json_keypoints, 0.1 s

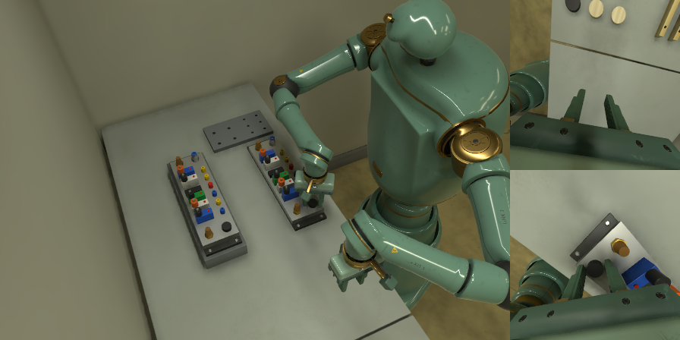R 381 31 849, 0 0 -100, 90 -43 0, 36. L 424 367 982, 0 0 -100, 99 11 0, 36. Camera 722 759 1920, -15 -64 -75, -96 28 -5
{"right": {"points": [380.7, 31.2, 968.8, 356.1, 43.4, 848.7, 406.1, 19.2, 848.8]}, "left": {"points": [423.9, 366.8, 1102.3, 451.7, 370.0, 982.3, 396.2, 363.7, 982.3]}}

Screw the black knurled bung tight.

{"right": {"points": [380.7, 30.8, 968.1, 353.1, 31.1, 848.1, 408.7, 30.7, 848.2]}, "left": {"points": [424.1, 366.7, 1102.3, 451.9, 370.0, 982.3, 396.4, 363.7, 982.3]}}
